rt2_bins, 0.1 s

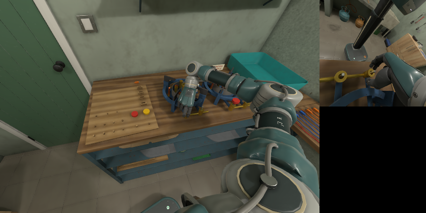R 422 -368 73, 0 1 -100, -67 74 1, 35, tips 15 22 125, 24 72 126, 6 71 125, -10 40 66, -21 39 59. Base. Head -28 48. Camera 123 -43 583, 59 -31 -75, -47 -88 0

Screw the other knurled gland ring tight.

0 127 128 128 129 128 148 162 128 128 128 128 128 128 128 128 128 128 128 128 128 128 128 128 128 128 128 128
